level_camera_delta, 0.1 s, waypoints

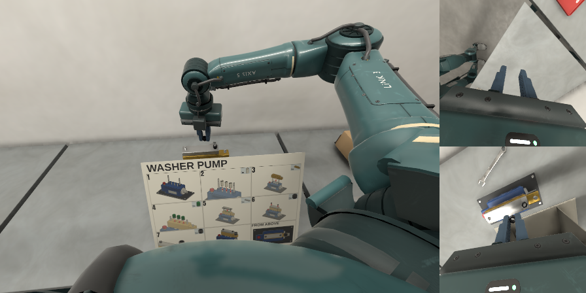R -49 362 408, 2 99 14, 100 0 -9, 12. L -541 317 115, -1 100 -1, -50 0 87, 28. Base. Head -30 45. Camera 587, 0 71 71, 100 0 0

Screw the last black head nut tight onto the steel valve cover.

R459491502500452500488 L500500500500500501500 B500500500 E501500
